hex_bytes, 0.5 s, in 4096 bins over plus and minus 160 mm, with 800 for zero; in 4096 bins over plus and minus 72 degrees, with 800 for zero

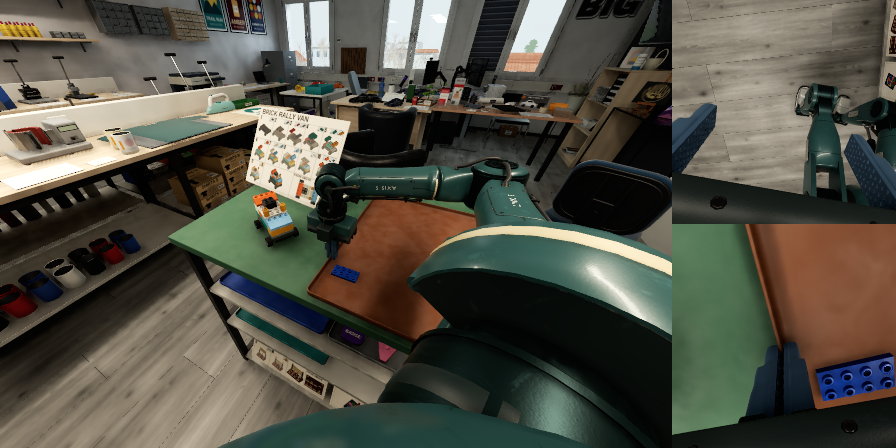R -10 420 425, 0 100 0, 89 0 -45, 3. L -407 276 -142, 0 100 1, 71 0 70, 110. Base. Head -44 37. Camera 1298, 0 60 80, 100 0 0

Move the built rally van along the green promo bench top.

93C9F3804800800800FFF800800800800800800000800800800800800
